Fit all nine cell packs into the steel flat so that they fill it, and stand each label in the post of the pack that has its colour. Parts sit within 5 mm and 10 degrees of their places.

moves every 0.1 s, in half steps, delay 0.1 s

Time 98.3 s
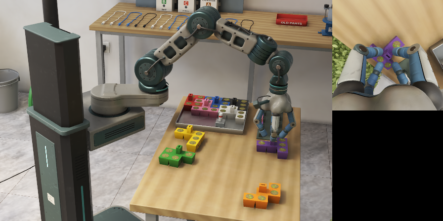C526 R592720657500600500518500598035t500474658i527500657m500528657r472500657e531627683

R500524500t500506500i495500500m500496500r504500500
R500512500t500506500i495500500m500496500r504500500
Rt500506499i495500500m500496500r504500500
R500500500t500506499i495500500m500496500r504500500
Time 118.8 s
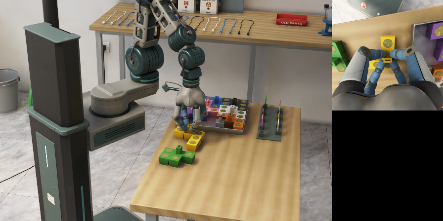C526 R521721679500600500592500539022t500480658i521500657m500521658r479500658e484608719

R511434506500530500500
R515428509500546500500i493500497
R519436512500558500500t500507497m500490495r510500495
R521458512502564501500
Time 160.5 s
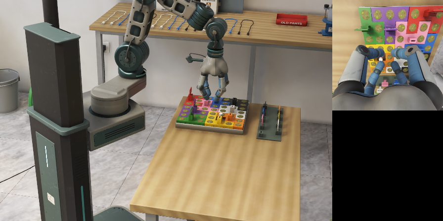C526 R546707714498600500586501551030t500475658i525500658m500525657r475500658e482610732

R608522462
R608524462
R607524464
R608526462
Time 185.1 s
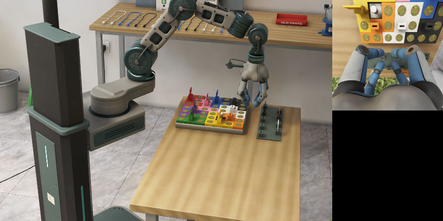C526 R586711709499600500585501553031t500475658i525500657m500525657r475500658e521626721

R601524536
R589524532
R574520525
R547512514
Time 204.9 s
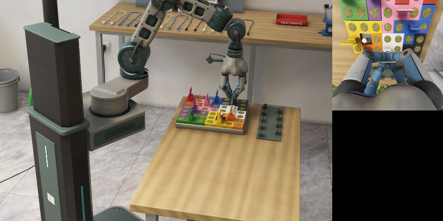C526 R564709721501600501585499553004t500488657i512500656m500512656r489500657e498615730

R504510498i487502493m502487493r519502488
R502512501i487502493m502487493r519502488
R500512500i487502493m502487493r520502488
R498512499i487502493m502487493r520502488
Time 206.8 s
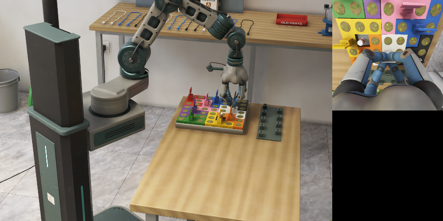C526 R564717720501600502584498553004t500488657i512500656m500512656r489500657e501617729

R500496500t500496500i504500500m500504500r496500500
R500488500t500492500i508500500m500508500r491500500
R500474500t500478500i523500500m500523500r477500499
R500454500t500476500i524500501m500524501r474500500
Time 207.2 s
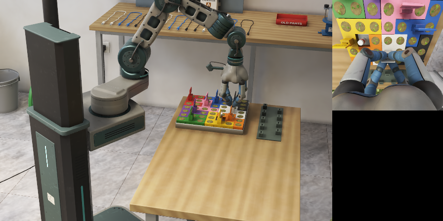C526 R564716720501600502584498553014t500483657i516500656m500516656r484500657e501616729

R496434499t500483500i518500501m500518501r482500500
R486420499t500494500
R471412495i502500500
R453414492m500501500
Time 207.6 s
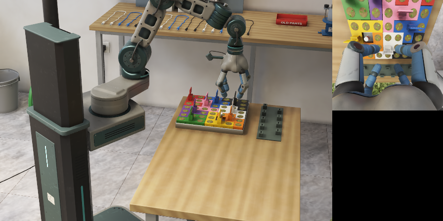C526 R563703720501600502585498553059t500461657i539500657m500539658r461500657e495613730

R439424490
R436438491
R446456491
R465472493
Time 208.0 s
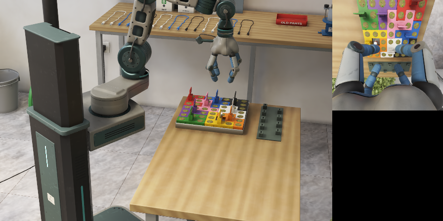C526 R552687718502600502584498553060t500461657i539500657m500540658r460500657e481609732

R482488496
hold
hold
hold
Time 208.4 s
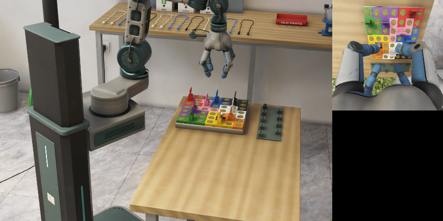C526 R547683717501600502585498553060t500461657i539500657m500540658r460500657e477608733

hold
hold
hold
hold
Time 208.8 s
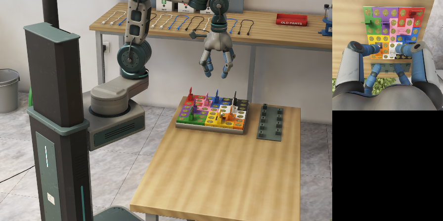C526 R547683717501600502584498553060t500461657i539500657m500540658r460500657e477608732

hold
hold
hold
hold
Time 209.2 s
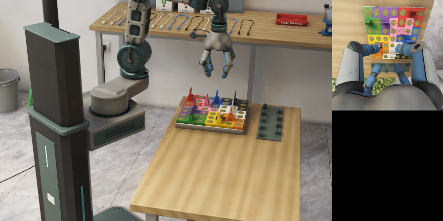C526 R547683717501600502584498553060t500461657i539500657m500540658r460500657e477608732

hold
hold
hold
hold
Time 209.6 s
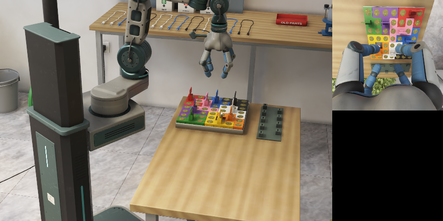C526 R547683717501600502584498553060t500461657i539500657m500540658r460500657e477608732

done
